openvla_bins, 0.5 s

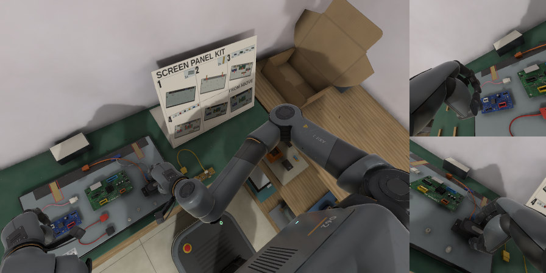R -156 154 674, -33 44 83, -53 -82 23, 26, tips 16 25 123, 25 67 124, 6 68 123, -14 43 56. L -403 230 523, -20 39 90, 75 65 -11, 0, tips 17 -39 107, 24 -50 108, 6 -44 68, -13 -41 61. Base. Camera 733, 18 -42 -89

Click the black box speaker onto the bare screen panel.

128 129 131 128 128 128 31 128 128 128 128 128 128 128 128 128 128 128 128 128 128 128 128 128 128 1 128 128 128 128 128 128 128 128 128 128 128 128 128 128 128
